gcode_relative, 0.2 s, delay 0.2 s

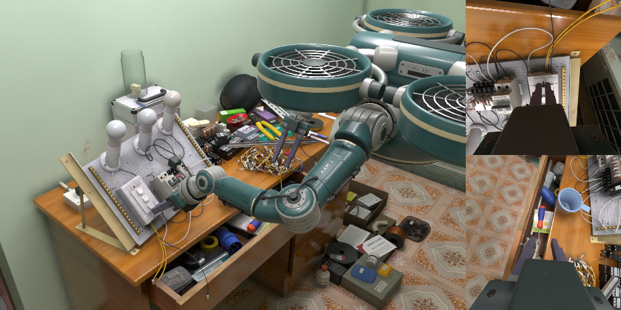R 316 69 211, 4 52 -85, 98 16 14, 32. L 428 471 203, 74 15 -66, -19 98 0, 6. Camera -317 1025 909, 56 -65 -51, -75 -66 0

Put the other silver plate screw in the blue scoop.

T2 G91 G1 X0.7 Y0.4 Z0.0 A-11.4 B-1.3 C10.2 S5.0
